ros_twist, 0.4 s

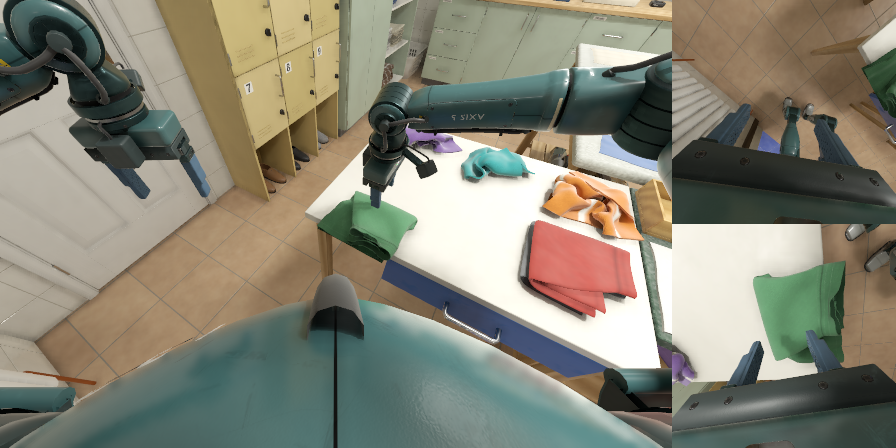R 513 -108 935, 14 -10 -99, -84 52 -17, 60. L 399 267 1052, 0 0 -100, 3 -100 0, 90. Base. Head 0 52. Camera 105 0 1331, 62 0 -78, 0 -100 0

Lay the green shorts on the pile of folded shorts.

right_twist: {linear: {x: 0.089, y: -0.042, z: -0.070}, angular: {x: 0.30, y: 0.46, z: -0.01}}
right_gripper: {position: 0.060}
left_twist: {linear: {x: 0.000, y: 0.000, z: 0.000}, angular: {x: 0.00, y: 0.00, z: 0.00}}
left_gripper: {position: 0.090}
cmd_vel: {linear: {x: 0.000, y: 0.000}, angular: {z: 0.000}}
head: {pan: 0.00, tilt: 0.00}
